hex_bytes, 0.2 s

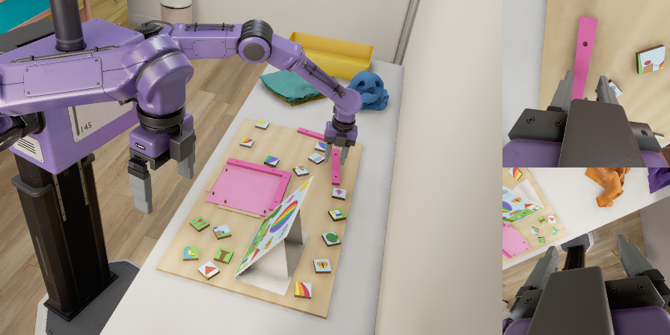R -103 526 607, 0 100 0, -53 0 -85, 94. L 332 930 1250, -1 100 0, -99 -1 15, 39. Base. Camera 1781, 4 62 78, 100 -7 0

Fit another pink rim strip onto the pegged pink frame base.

8008008008008008000007D47DC8307FE7FB7F7950800800800
